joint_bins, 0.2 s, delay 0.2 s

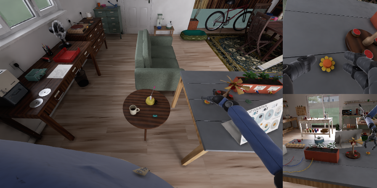R joints 44 28 -56 73 -22 -44 147, 1048 -170 869, 70 6 -71, 26 -95 18, 63, tips 0 -43 177, 15 42 178, -15 42 178. Torso joints 901. Base. Camera 125 34 1714, 56 35 -75, 52 -86 -1

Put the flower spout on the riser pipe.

129 126 123 120 133 134 127 95 128 128 129 128 129 128 128 127 128 128 128 128 128
